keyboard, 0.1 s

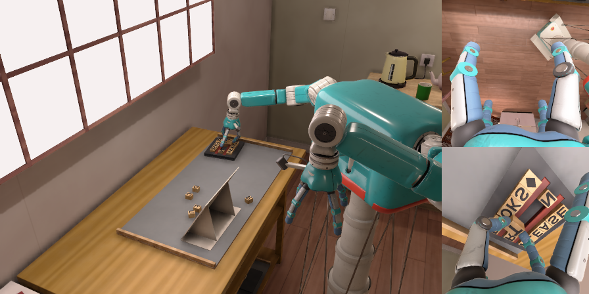R 27 974 1791, -10 99 3, -89 -10 44, 22, tips 0 -19 123, 99 0 106, 0 17 123, -98 0 106. L 206 582 729, 0 100 0, -39 0 92, 126, tips 0 73 123, 73 0 123, 0 -73 123, -73 0 123. Base. Camera 1043, -1 49 87, 100 2 0

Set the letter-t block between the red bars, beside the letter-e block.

R> a5 w1 q2 x15
